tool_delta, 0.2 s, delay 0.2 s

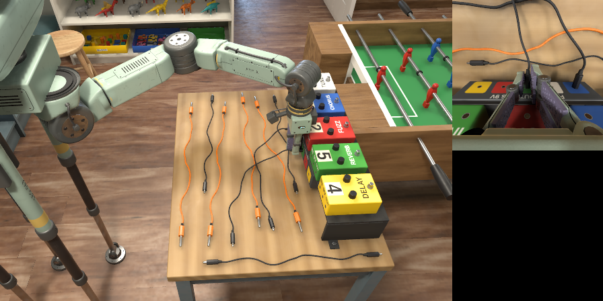R 198 785 745, 5 100 0, -5 0 100, 11. Base. Camera 843, 0 73 68, 100 0 0

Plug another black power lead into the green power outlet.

R501500499500500500515
